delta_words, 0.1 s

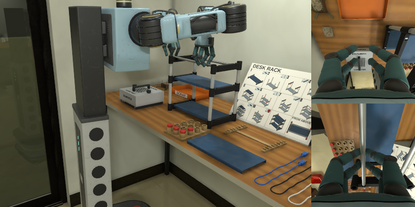R 223 230 1310, 0 100 1, 83 0 56, 5, tips 19 -10 129, 19 11 129, -19 11 130, -19 -10 130. L 94 239 1669, 0 100 0, 56 -1 -83, 25, tips 19 21 131, 19 -21 131, -19 -21 131, -19 21 131. Base. Camera 1297, 0 31 95, 100 -1 0

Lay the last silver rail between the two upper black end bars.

R down 7 away 1 tipnear 1 tipright 1 close 5t500516492i500471481m500469480r500529481 L right 0 close 1t500500500i500500500m500500500r500500500 B500500500
